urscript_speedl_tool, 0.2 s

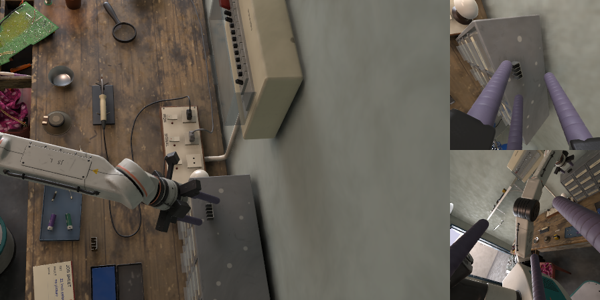R -622 993 347, 81 8 58, 58 5 -81, 116. L 124 1204 467, 69 71 12, 70 -70 11, 62. Camera 1566, 13 88 45, 99 -15 0

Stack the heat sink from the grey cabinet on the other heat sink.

speedl(in_tool([0.000, -0.002, 0.001, 0.00, 0.00, 0.00]), a=5) # right
rq_move(0) # right
speedl(in_tool([0.002, 0.003, 0.014, 0.00, 0.00, 0.00]), a=5) # left
rq_move(119) # left
